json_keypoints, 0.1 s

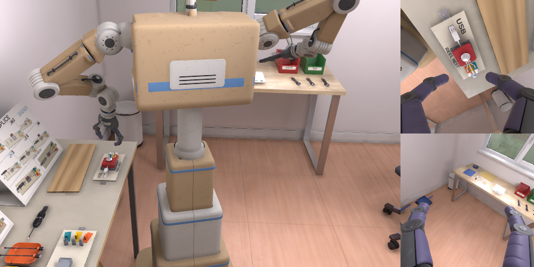R 270 -443 469, 88 23 -41, 34 -92 21, 126, tips 0 -74 146, 0 74 147. L 159 326 153, 23 8 -97, 56 80 20, 59, tips 0 38 138, 0 -38 138. Base. Camera -1309 254 1001, 85 -19 -49, -21 -98 3
{"right": {"points": [163.4, -470.5, 517.3, 244.9, -375.5, 453.5, 294.1, -509.7, 483.8], "thumb": [0.0, -74.4, 146.1], "index": [0.0, 73.6, 146.7]}, "left": {"points": [131.2, 316.2, 269.7, 180.8, 357.5, 161.1, 136.3, 293.8, 145.4], "thumb": [0.0, 38.0, 137.8], "index": [0.0, -37.9, 138.4]}, "base": [0.0, 0.0, 0.000]}

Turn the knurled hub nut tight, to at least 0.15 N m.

{"left": {"points": [128.9, 315.9, 270.5, 180.3, 358.1, 162.9, 135.6, 294.2, 146.1], "thumb": [0.0, 38.2, 138.1], "index": [0.0, -38.2, 138.4]}}
